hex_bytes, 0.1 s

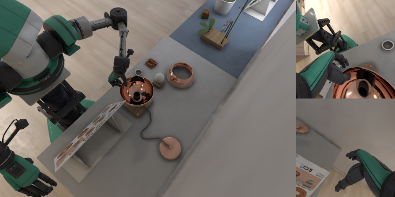R -319 724 67, 1 100 0, 78 -1 -63, 96, tips 15 -12 123, 21 106 124, 4 106 125, -13 107 122, -28 104 102. L -85 946 567, 37 91 -20, 83 -42 -37, 24, tips 15 -27 124, 24 -66 125, 6 -67 125, -10 -41 66, -22 -39 59. Base. Camera 1100, 6 89 45, 100 -6 0

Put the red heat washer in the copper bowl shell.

800800800800800800000800800800800800800800800800800800800800800800805822791800800800BFE800800800800800800800800800800800800800800800800800800
